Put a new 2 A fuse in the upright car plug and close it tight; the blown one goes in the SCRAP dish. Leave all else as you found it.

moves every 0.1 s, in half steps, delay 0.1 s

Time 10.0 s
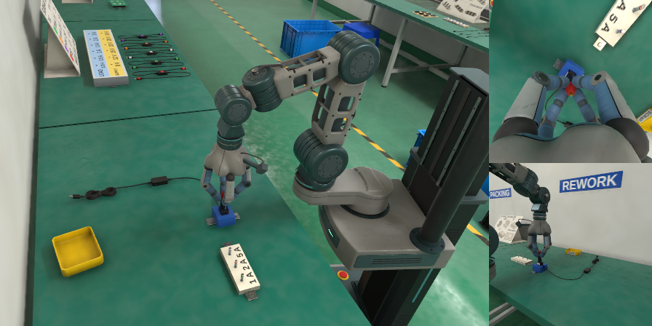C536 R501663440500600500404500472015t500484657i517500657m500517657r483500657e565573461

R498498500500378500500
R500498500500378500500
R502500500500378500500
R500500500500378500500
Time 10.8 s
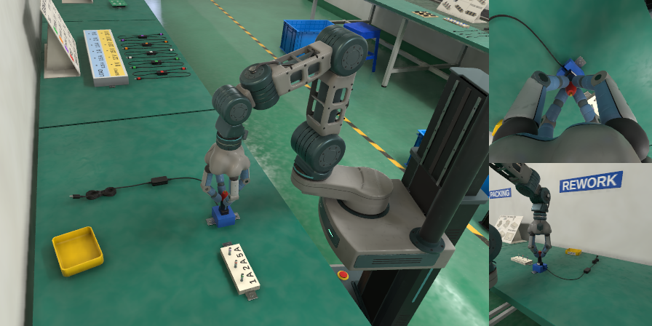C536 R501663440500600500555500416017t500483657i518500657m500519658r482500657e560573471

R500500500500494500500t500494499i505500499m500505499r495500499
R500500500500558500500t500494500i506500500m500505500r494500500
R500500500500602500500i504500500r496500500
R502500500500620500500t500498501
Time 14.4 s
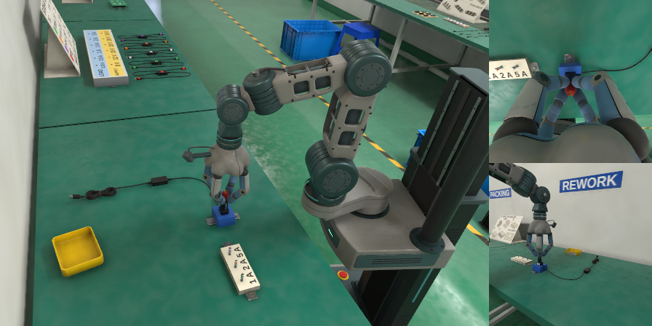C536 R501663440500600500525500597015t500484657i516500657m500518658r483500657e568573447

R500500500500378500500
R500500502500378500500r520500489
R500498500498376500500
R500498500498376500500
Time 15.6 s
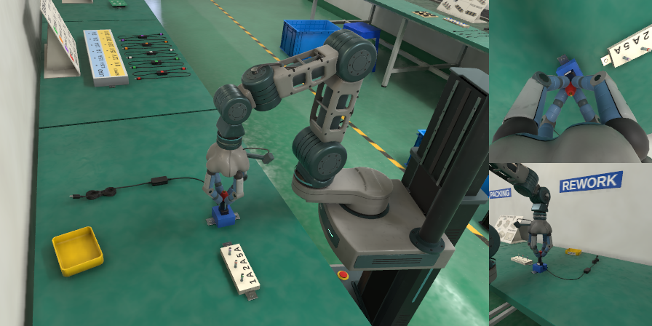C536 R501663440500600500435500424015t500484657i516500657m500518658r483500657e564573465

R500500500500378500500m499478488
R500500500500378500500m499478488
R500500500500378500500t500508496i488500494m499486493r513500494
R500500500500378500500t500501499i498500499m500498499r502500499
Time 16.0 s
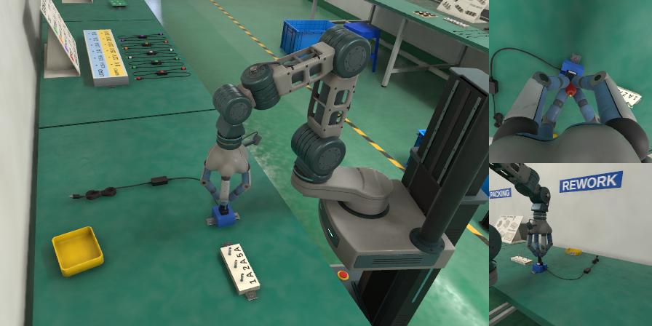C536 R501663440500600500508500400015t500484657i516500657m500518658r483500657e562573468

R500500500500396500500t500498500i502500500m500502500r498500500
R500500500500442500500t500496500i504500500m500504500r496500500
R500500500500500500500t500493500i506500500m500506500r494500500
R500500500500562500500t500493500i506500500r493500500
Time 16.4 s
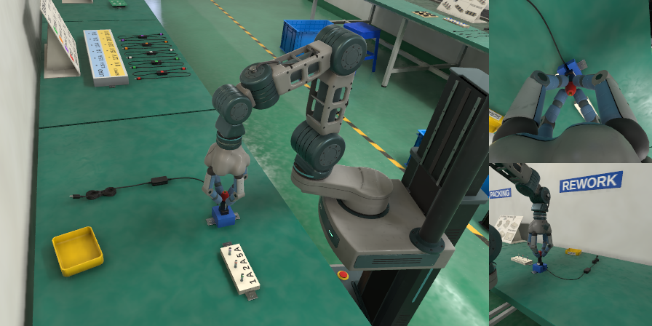C536 R501663440500600500562500421021t500481657i519500657m500521658r480500657e561573471

R500500500500604500500t500496500i504500500m500503500r497500500
R500500500500620500500
R500500500500624500500
R500500500500624500500
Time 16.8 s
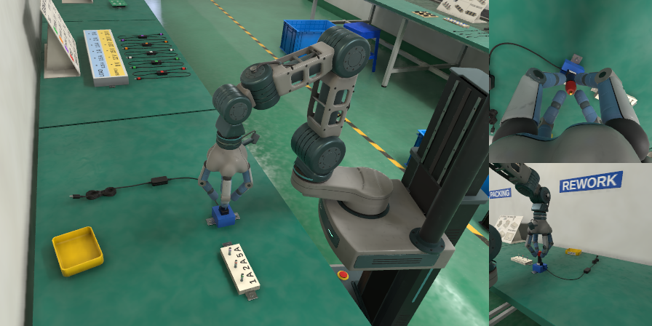C536 R501663440500600500493500400030t500475657i524500657m500525658r475500657e562573469

R500500500500622500500
R500500500500622500500
R500500500500622500500
R500500500500622500500
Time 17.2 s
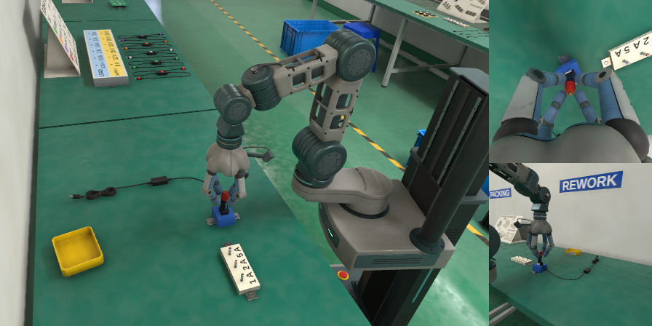C536 R501663440500600500417500444030t500475657i524500657m500525658r476500657e564573464

R500500500500622500500
R500500500500622500500
R500498500500622500500
R500498500500622500500
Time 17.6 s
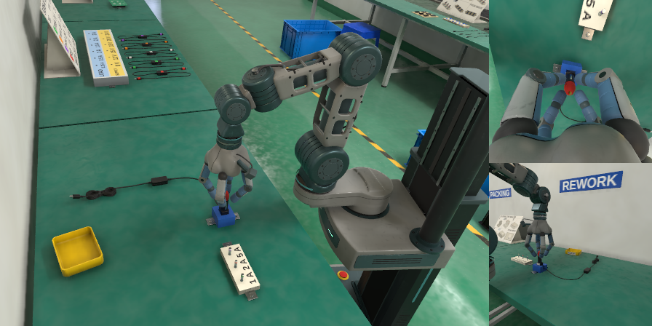C536 R501663440500600500404500529030t500475657i524500657m500525658r476500657e566573458

R500500500500622500500
R500500500500622500500
R500500500500622500500
R500500500500622500500
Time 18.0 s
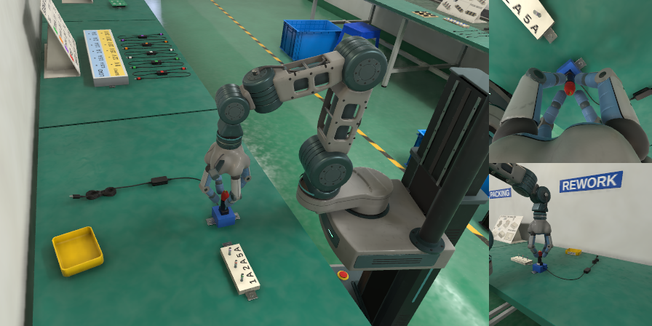C536 R500663440500600500463500593030t500475657i524500657m500525658r476500657e567573452

R500500500500622500500
R500500500500622500500
R500500500500622500500t500505500i496500500m500494499r504500500
R500500500502622500500
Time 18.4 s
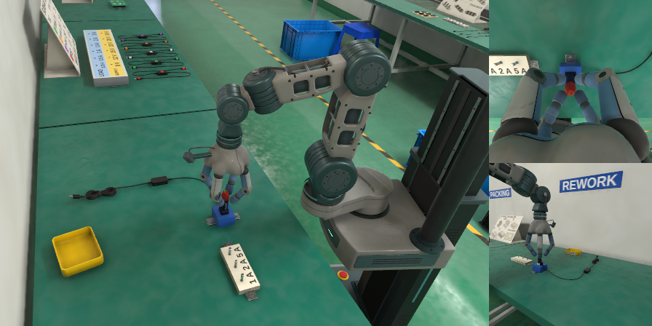C536 R500663440500600499559500581028t500476657i524500657m500524658r476500657e568573445

R500500500502604500500t500505500i496500500m500494500r504500500
R502500500500558500500t500505500i496500500m500495500r504500500
Rt500505500i496500500m500496500r504500500
Rt500499500i496500500m500500499r504500500
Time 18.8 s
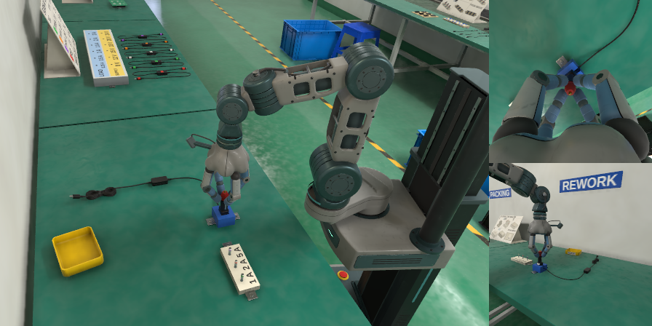C536 R501663440500600500590500544018t500482658i519500657m500519658r481500657e568573442

Rt500499499i498500500m500500499r499500500
Rt500506497i494500497m500491496r507500497
Rt500512495i486500492m500483492r515500492
R500500500500496500500t500515493i481500489m500478489r520500489
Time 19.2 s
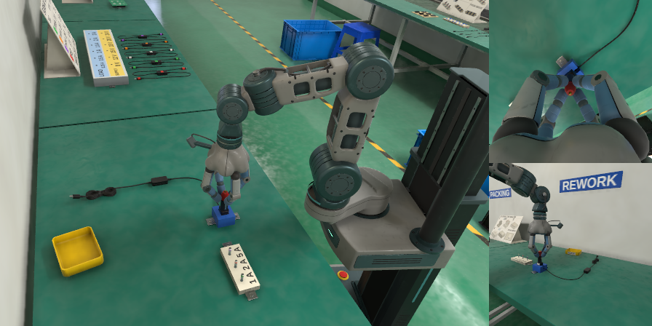C536 R501663440500600500590500544017t500482657i518500657m500518657r481500657e568573442

R500500500500460500500t500512494i484500491m500481490r517500491
R500498500500412500500t500511495i486500493m500483491r515500492
R500498500500386500500t500510496i488500494m500484492r514500493
R500500500500378500500t500509496m500485493r513500494e497500530
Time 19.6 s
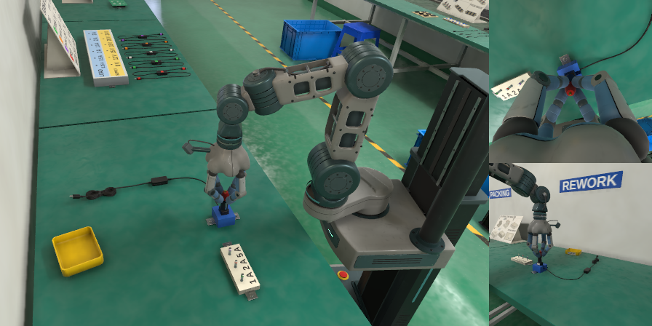C536 R501663440500600500555500583015t500483657i517500657m500517657r482500657e568573445

R500500500500378500500i489500495r512500494
R500500502500378500500m500486493
R500500500500378500500
R500500500500378500500
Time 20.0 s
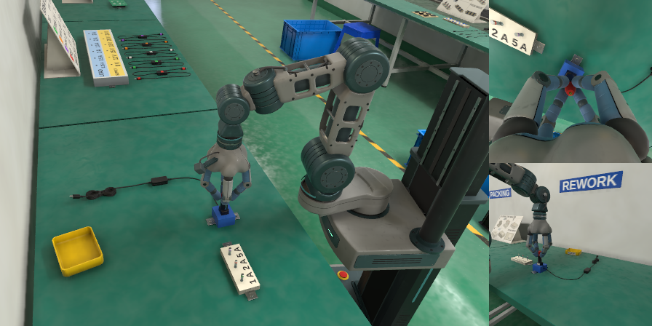C536 R501663440500600500480500598015t500483657i517500657m500518657r482500657e568573450

R500500500498378500500i489500495r511500495
R500498500500376500500
R498498501500376500500t500508496i490500495
R498500500500378498500
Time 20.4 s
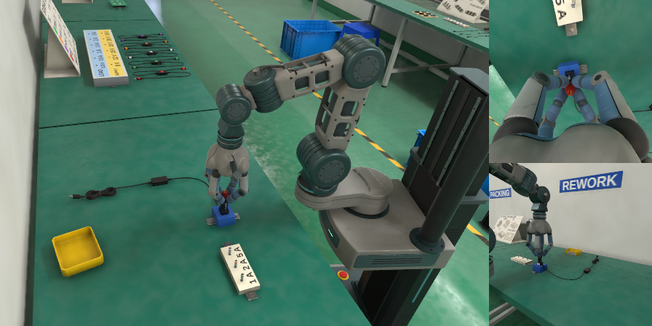C536 R501663440499600500406499535015t500483657i517500657m500518657r482500657e567573457

R500500500500378498500
R500500500500378500500
R500500500500378500500
R500500500500378500500
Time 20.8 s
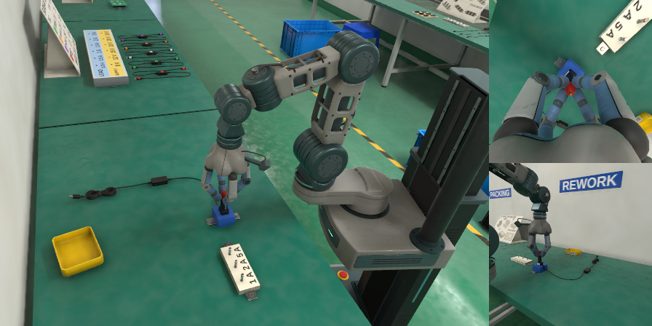C536 R501663440500600500414500449015t500483657i517500657m500518657r482500657e565573463

R500500500500378500500
R500498500500378500500
R500500500500378500500
R500500500500378500500t500507497i492500496m500488495r509500496
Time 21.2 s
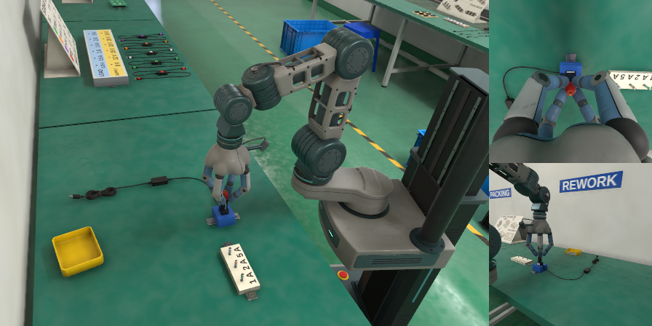C536 R501663440500600500486500401015t500483657i517500657m500518657r482500657e563573468

R500500500500378500500t500503499i497500499m500495498r504500499
R500500500500380500500t500499500i501500500m500501500r499500500
R500500500500418500500t500497500i503500500m500503500r497500500
Rt500495500i505500500m500505500r495500500
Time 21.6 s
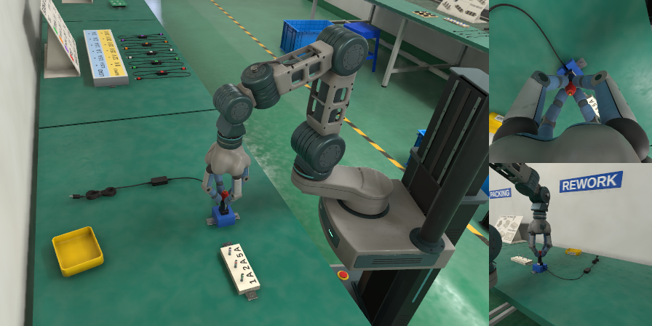C536 R501663440500600500557500418018t500482658i518500657m500519658r481500658e561573471

R500500500500534500500t500494500i506500500m500506500r494500500
R500498502500588500500m500504500r496500500
R500496500500616500500
R500498500500622500500i501500500
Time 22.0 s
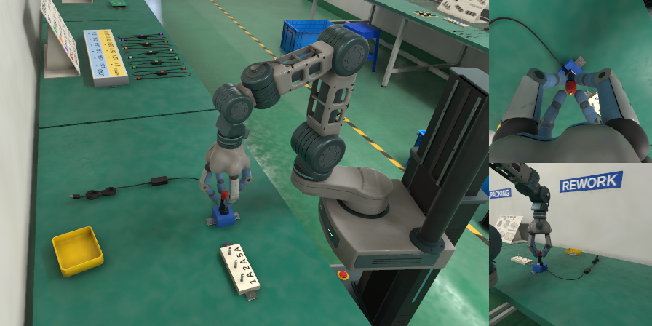C536 R501662440500600500515500401030t500476657i524500657m500524658r475500657e562573469

R500498500500622500500
R500498500500622500500
R500498500500624500500
R500498500500624500500
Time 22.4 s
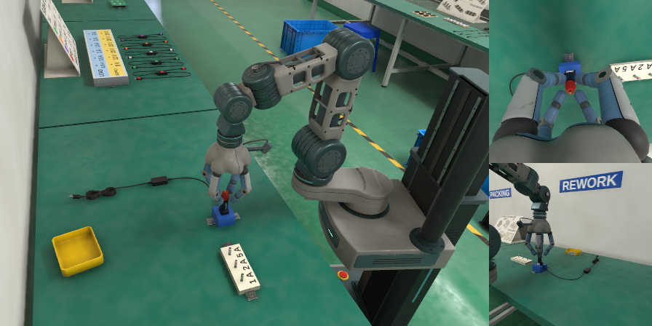C536 R501662440500600500441500419030t500475657i525500657m500524658r475500657e564573466

R500498500500622500500
R500498500500622500500
R500498500500622500500
R500498500500622500500
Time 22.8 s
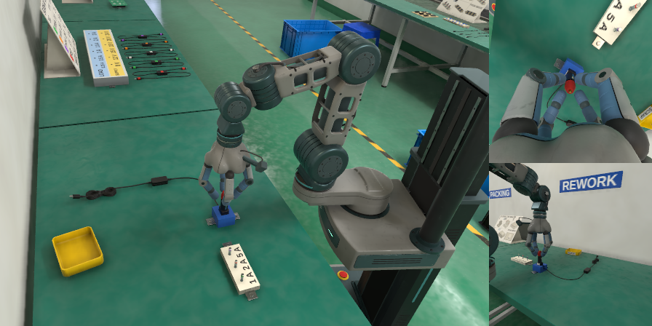C536 R501662440500600500400500496030t500475658i525500657m500524658r475500657e566573461

R500498500500622500500
R500498500500622500500
R500498500500622500500
R500496500500622500500
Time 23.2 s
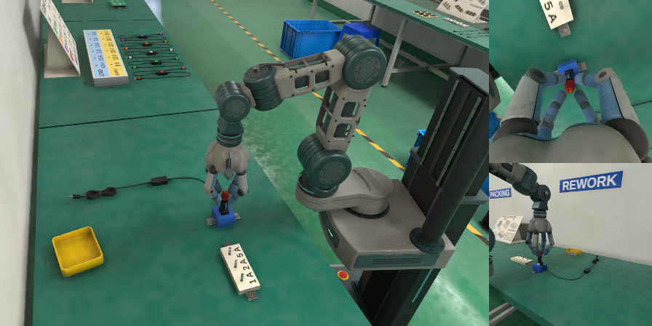C536 R501661440500600500444500583030t500475658i525500657m500524658r475500657e568573453

R500496500500622500500
R500498500500622500500
R500498500502622500500
R500498500502622500500t500504500i497500500m500496500r503500500
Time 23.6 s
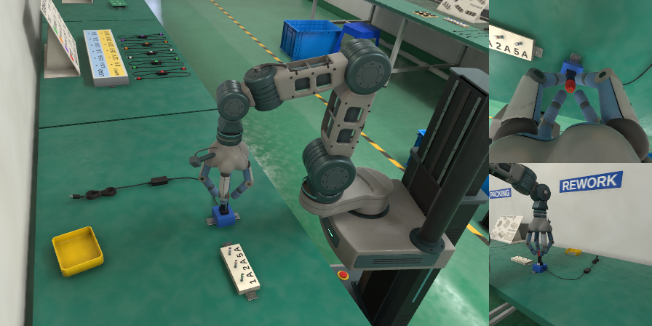C536 R501661440500600500529500596030t500475657i525500657m500524658r475500657e569573447

R500498500500622500500t500505500i495500500m500494500r505500500
R500498500500618500500t500505500
R500498500500582500500t500505500i495500500m500494500r505500500
Rt500505500i495500500m500494500r505500500
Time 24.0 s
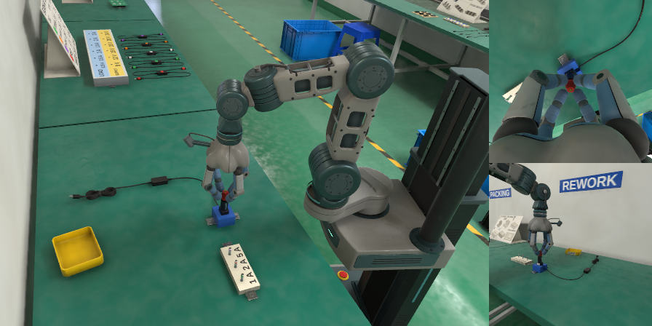C536 R501660440500600500588500547019t500481658i520500657m500519658r480500657e569573442

R500500500502506500500t500505500i495500500m500494500r505500500
Rt500500499i498500500m500499499r505500500
Rt500503498i496500498m500494497r504500498
Rt500506496i491500495m500489494r508500495
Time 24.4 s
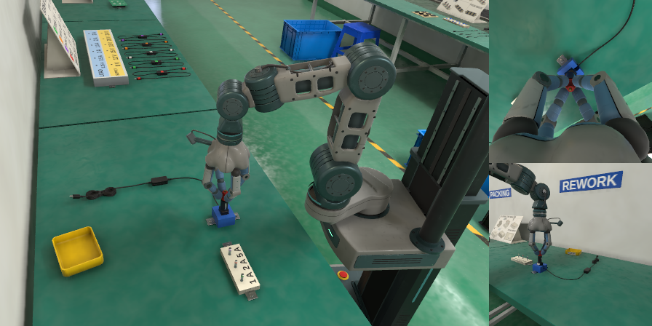C536 R501660440500600500590500544016t500482658i518500658m500517658r483500658e569573442

Rt500510496i487500493m500485492r511500493
R500500500500492500500
R500500502500454500500m500486493
R500498502498412500500t500508496e500500525
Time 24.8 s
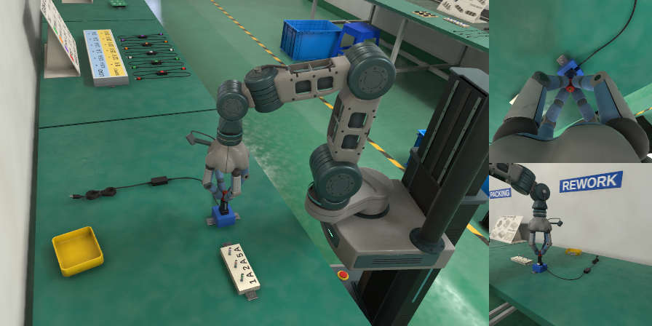C536 R501660440500600500587500550014t500483657i517500657m500516658r484500657e569573442

R500498500498388500500
R500500500500384500500
R500500500500384500500
R500500500500384500500
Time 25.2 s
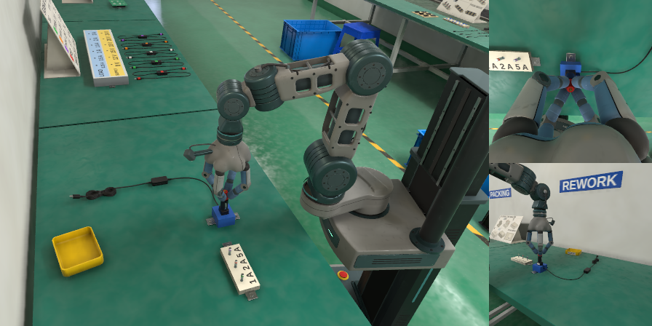C536 R501660440500600500525500597013t500484657i516500657m500516658r484500657e569573447

R500500500498386500500
R500500500498386500500
R500500500500384500500
R500498500500384500500
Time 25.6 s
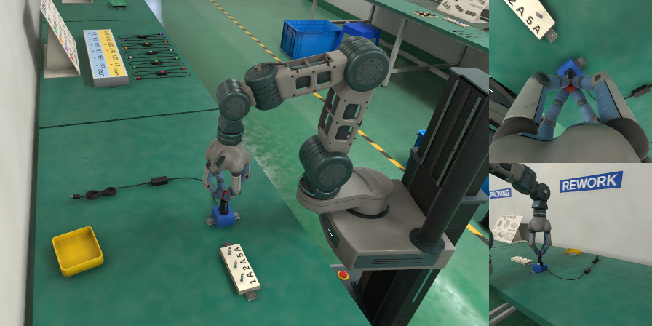C536 R501660440500600500445500583013t500484657i516500657m500516658r484500657e568573452

R500498500500386500500
R498500501500386500500
R500500502500384500500
R500500500500384500500
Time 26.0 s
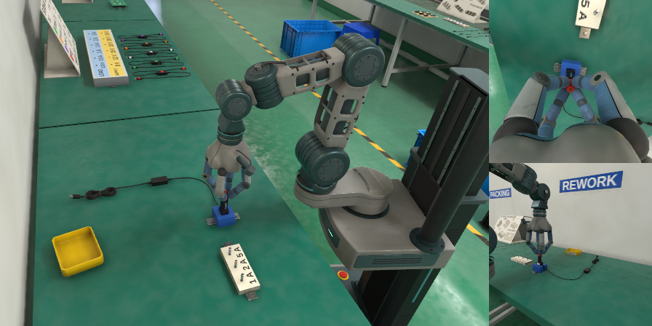C536 R501660440500600500400500503013t500484657i516500657m500516658r484500657e567573460

R500498500500386498500
R500498500500386498500
R500500500500384500500
R500500500500384500500
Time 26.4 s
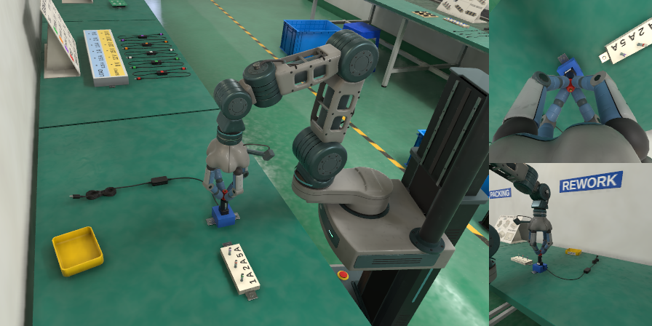C536 R501660440500600500431500427013t500484657i516500657m500516658r484500657e565573465

R500500500500386500500
R500500500500386500500
R500500500500384500500
R500500500500384500500
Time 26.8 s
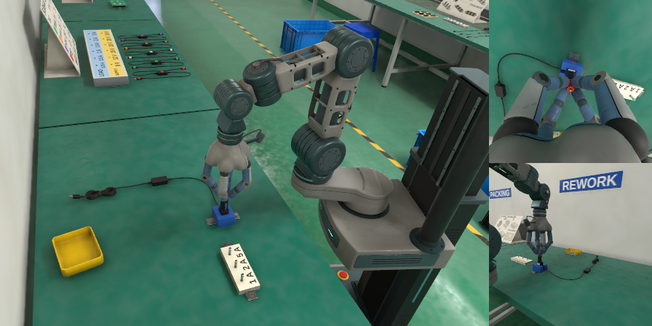C536 R501660440500600500498500400013t500484657i516500657m500516658r484500657e564573468

R500500500500384500500
R500498502500386500500
R498498500500386500500
R500500500500392500500
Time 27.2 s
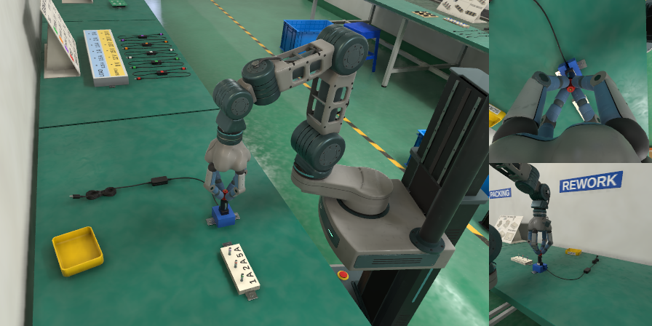C536 R501660440500600500573500432013t500484657i516500657m500516658r484500657e562573472

R500496500500432500500
R500490500500474500500
R500488500
R500488500
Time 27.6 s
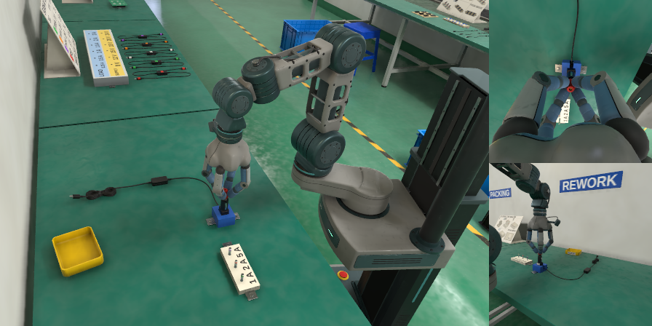C536 R501658440500600500595500468013t500484657i516500657m500516658r484500657e561573474

hold
R500498500
hold
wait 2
R500484500
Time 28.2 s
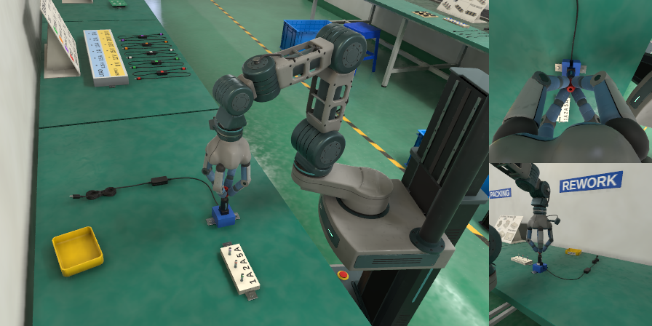C536 R501657440500600500594500467013t500484657i516500657m500516658r484500657e561573474

R504468501
R520458501
R544460498500502500500
R573486497500504500500
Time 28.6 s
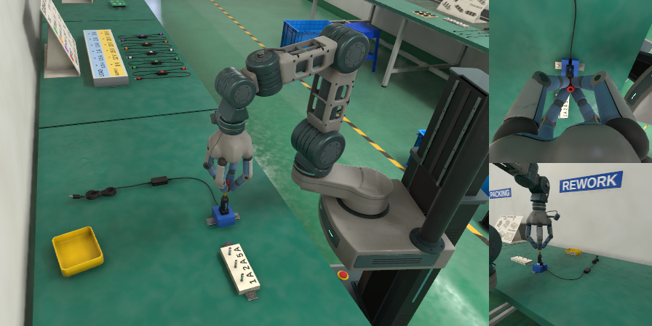C536 R502652440500600500594500467013t500484657i516500657m500516658r484500657e564573475

R592518495500506500500
R592548495500506498500
R579568496499506498500
R554586498499504498500e504504519
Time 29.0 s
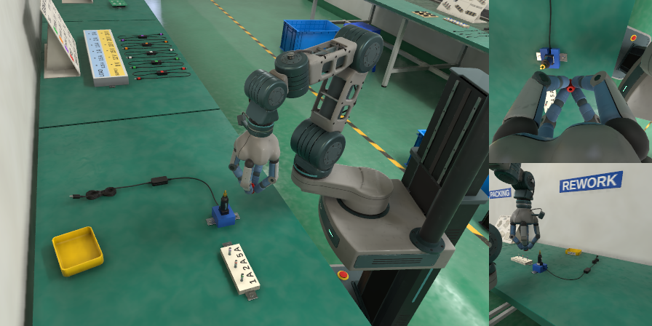C536 R521656439499600500593501463013t500484657i516500657m500516658r484500657e576576485

R531594499500504498500e474490504
R512586501e459484490
R504570501e461486484
R500546502e472492487
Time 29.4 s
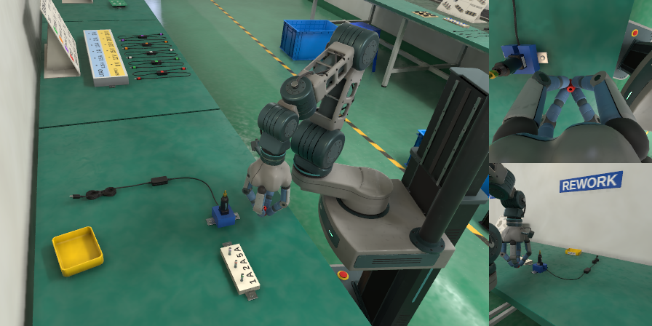C536 R527674439500600501592500461013t500484657i516500657m500516658r484500657e569574484

R500526500t500505498i491500496m500489495r507500497e483496494
R500512500t500502499i497500498m500496498r502500499
Rt500499500i501500500m500501500r499500500
Rt500497500i503500500m500503500r497500500
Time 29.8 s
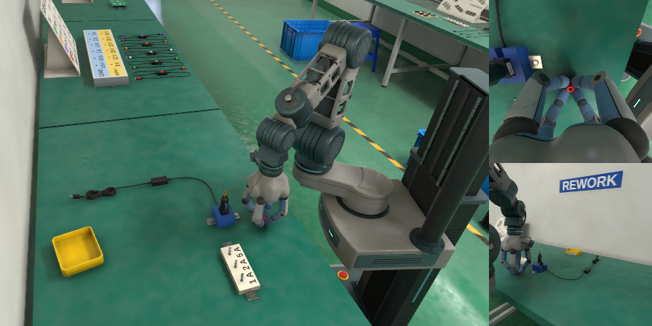C536 R527680439500600500592500461014t500483657i517500657m500516658r483500657e567573483

Rt500495500i505500500m500505500r495500500
Rt500492500i508500500m500509499r491500500
Rt500494500i506500500r494500500
Rm500504500
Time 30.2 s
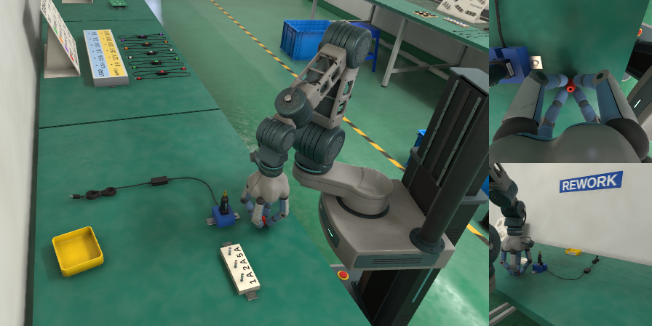C536 R527680439500600500592500461024t500478657i522500657m500521658r478500657e567573483

hold
hold
R500480500
R498458500e512500526
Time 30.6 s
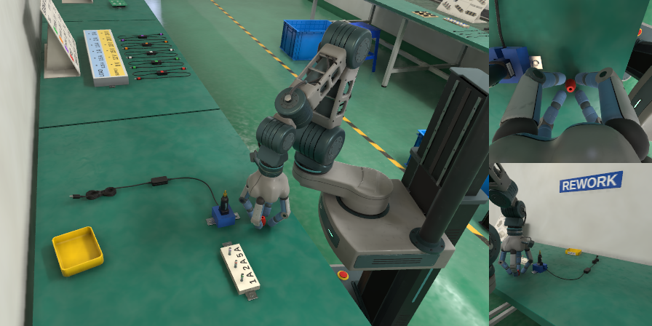C536 R527678439500600500592500461032t500475657i525500657m500525658r475500657e568573483

R498432500e516500537
R496412501e520502538
R484400500
R467404500
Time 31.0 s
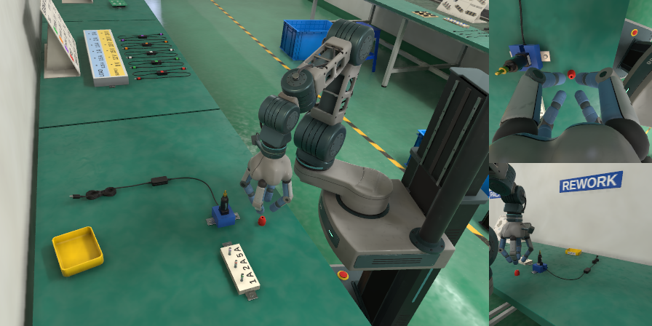C536 R526664439499600500592500461032t500475657i525500657m500525658r475500657e571574489

R438430502
R415458504
R406484506
R412498506
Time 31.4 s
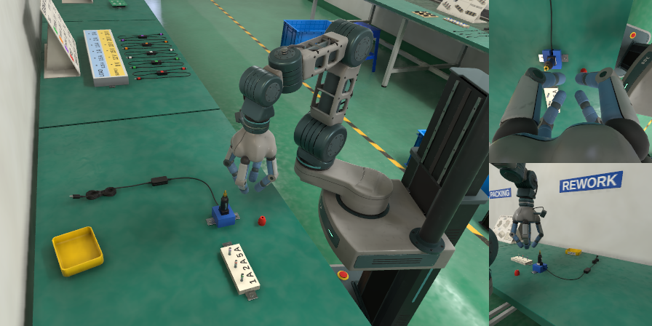C536 R510650440500600500592500461032t500475657i525500657m500525658r475500657e566573484

R437508504
R463516501500500502500
R484512500
hold
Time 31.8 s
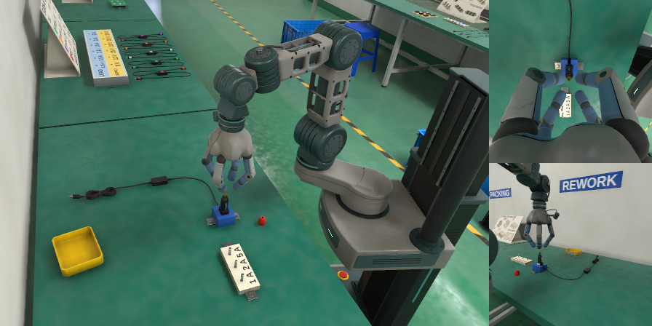C536 R501652441501600500592499461032t500475657i525500657m500525658r475500657e560573480

hold
hold
hold
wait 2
R498516500
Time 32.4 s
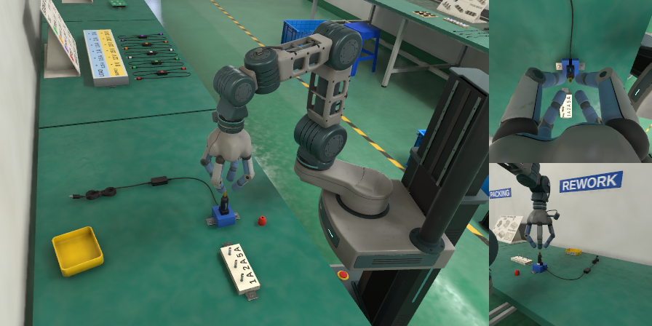C536 R501652441500600500592500461032t500475657i525500657m500525658r475500657e560573480

R499530498t500505500i496500500m500494499r504500500
R499532498m500494499
R500524500t500505500i496500500m500495500
R502514500t500505500i496500500m500496500r504500500
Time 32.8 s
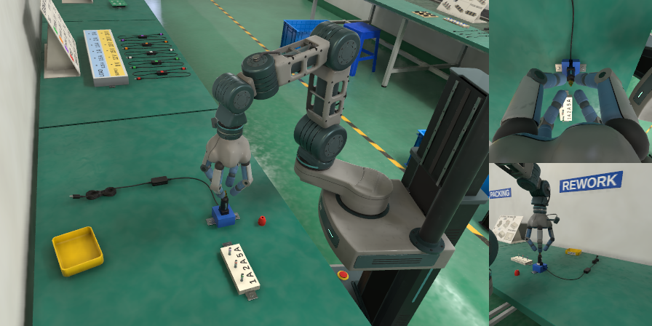C536 R501657440500600500592500461025t500478657i523500657m500522657r477500657e559574479

Rt500505500i496500500m500496500r504500500
R500500500t500505500i496500500m500495500
Rt500505500i496500500m500496500r504500500
Rt500505500i496500500m500496500r504500500
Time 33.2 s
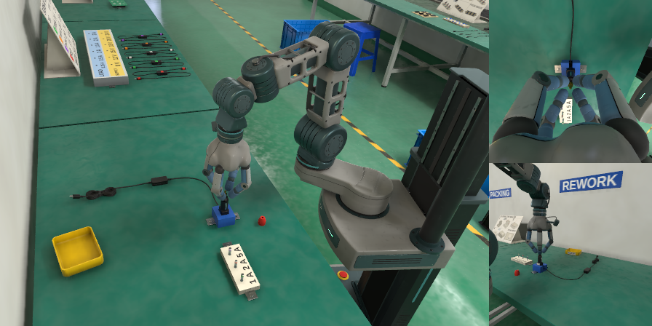C536 R501659440500600500592500461013t500484657i518500657m500516657r482500657e558574479

Rt500505500i496500500m500495500
Rt500505500i496500500r504500500
Rt500505500i496500500m500495500r504500500
Rt500503500i495500500m500498500r504500500
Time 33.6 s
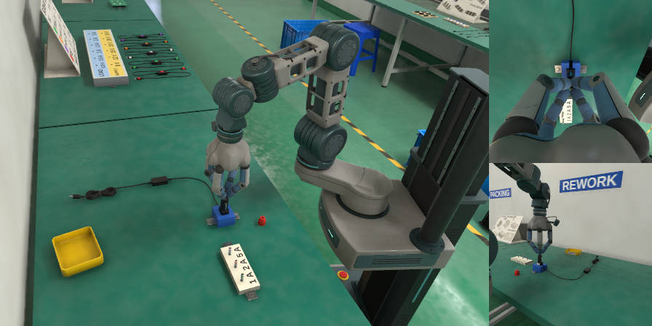C536 R501659440500600500592500461003t500490658i514500657m500512658r486500657e558574479

Rt500500499i495500500m500500499r505500500
Ri494500500r506500500
Ri493500499m500500499r506500499
Ri495500499
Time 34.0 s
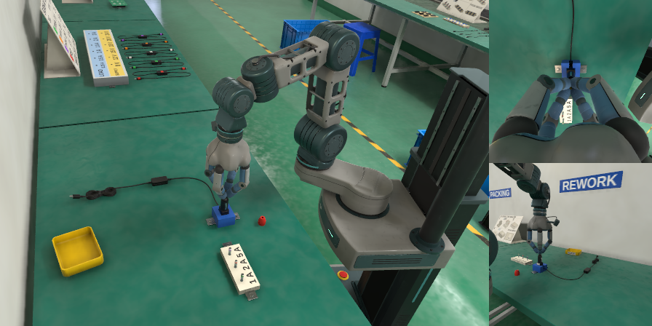C536 R501659440500600500592500461004t500490658i511500659m500513657r489500659e558574479

Rt500504498i494500496m500494498r506500496
Rt500506497i491500494m500491496r509500494
Rm500492496
Rr508500496
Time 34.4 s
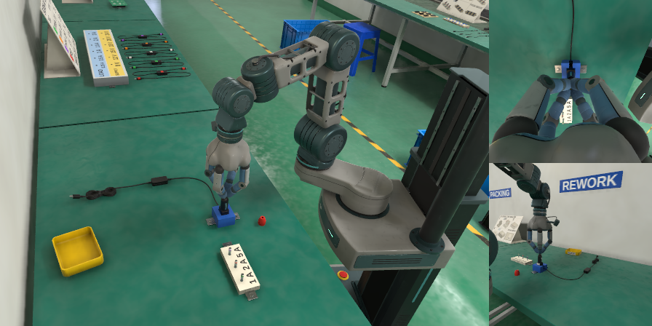C536 R501659440500600500592500461001t500491657i510500658m500511657r490500657e558574479

hold
Ri492500496
hold
hold
R500486500
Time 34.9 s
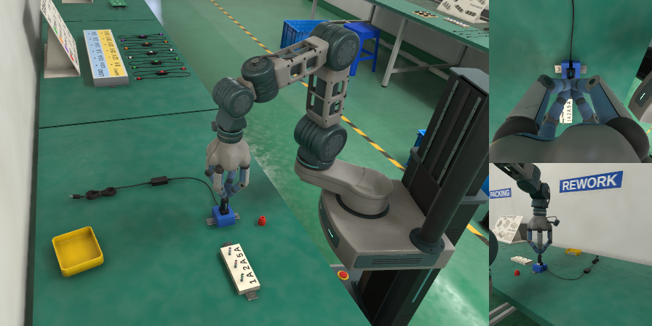C536 R501659440500600500592500461001t500491657i510500658m500511657r490500658e558574479

R505474497
R523472481
R544478461
R562496445
